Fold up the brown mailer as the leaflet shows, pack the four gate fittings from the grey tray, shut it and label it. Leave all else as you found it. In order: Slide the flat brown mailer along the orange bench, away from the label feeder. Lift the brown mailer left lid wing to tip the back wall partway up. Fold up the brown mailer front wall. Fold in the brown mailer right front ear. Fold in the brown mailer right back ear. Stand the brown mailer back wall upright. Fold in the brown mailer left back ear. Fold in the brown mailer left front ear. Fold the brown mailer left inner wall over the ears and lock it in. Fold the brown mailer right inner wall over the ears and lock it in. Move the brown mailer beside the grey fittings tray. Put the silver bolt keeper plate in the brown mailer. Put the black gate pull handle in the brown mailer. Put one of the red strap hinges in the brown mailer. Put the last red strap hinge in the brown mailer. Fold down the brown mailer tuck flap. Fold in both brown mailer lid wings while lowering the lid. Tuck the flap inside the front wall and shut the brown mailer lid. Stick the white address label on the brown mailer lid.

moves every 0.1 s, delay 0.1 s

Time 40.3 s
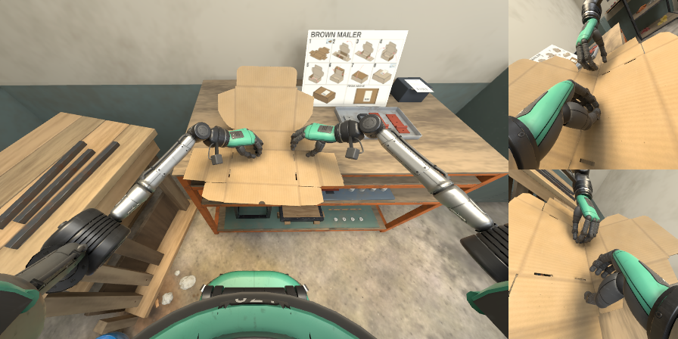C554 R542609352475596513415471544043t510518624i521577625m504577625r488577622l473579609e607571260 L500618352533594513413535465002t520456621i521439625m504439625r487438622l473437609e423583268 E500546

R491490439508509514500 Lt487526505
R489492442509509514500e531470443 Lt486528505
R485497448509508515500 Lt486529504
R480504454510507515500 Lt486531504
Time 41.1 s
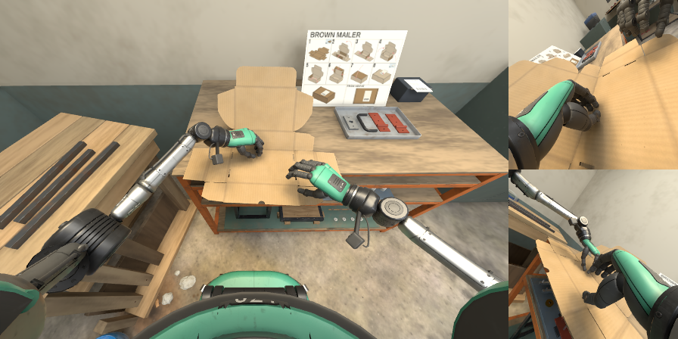C554 R531605313447572544444431546044t515517624i521577625m504577625r488577622l473579609e613573212 L501617352533594513413535465006t517460622i521439625m504439625r487438622l473437609e423583268 E500546

R486539490505504506500e440529470 Lt485535502
R492534501502501502500 Lt486535502
R496518503
Rt501495501 Lt487535502
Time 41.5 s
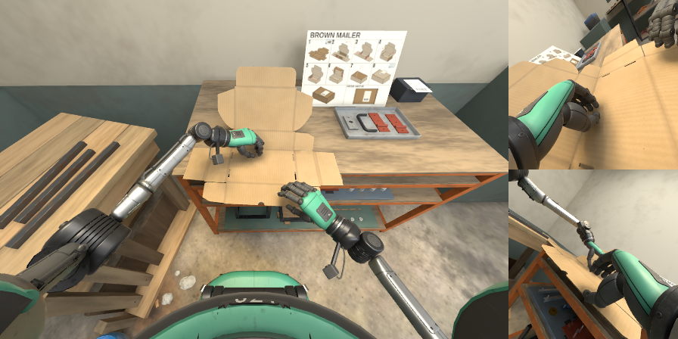C554 R525617306443561554455421542040t514521624i521577625m504577625r488577622l473579609e590586196 L501617353533593513413536465008t515462622i521439625m504439625r487438622l473437609e423583268 E500546

Rt501493501 Lt488534502
Rt501492501 Lt488535502
R498503500499500500500t502491501 Lt489535502
R496505493499502500500t502490501
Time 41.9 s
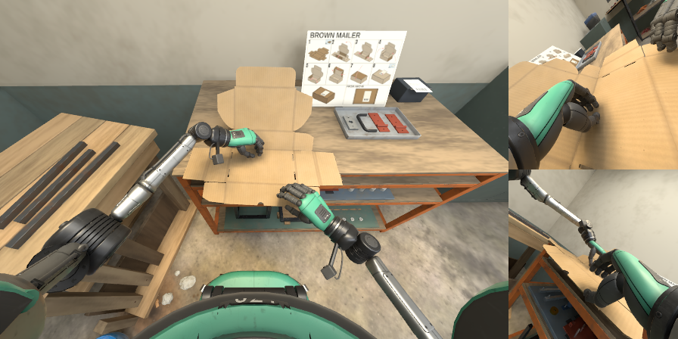C554 R525618306443561554455421542040t514522624i521577625m504577625r488577622l473579609e589587196 L501617353533594513413535465008t514462622i521439625m504439625r487438622l473437609e423583268 E500546

R494506492499504500500t502489501
R495504506500505500500t500497500 Lt489535502
R498498520500504500500t499503500 Lt490536502
R499485521499502499500
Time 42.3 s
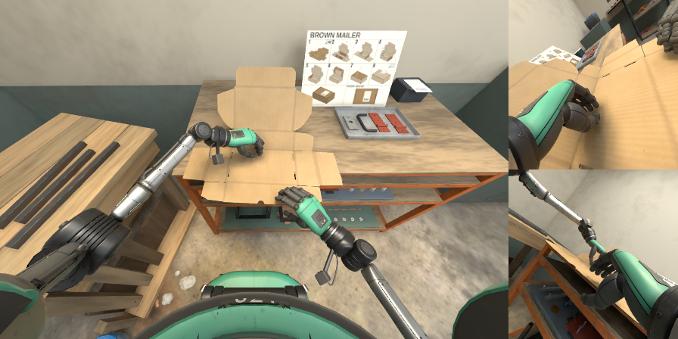C554 R523620306445561557458421544049t516513624i521577625m504577625r488577622l473579609e585587193 L501617353533593513413535465008t515462622i521439625m504439625r487438622l473437609e423583268 E500546

R500474514498500498500e534491517
R499467511496500496500t500502500 Lt490536502
R497467513494500495500
R496471516493500495500t499505500 Lt491536502
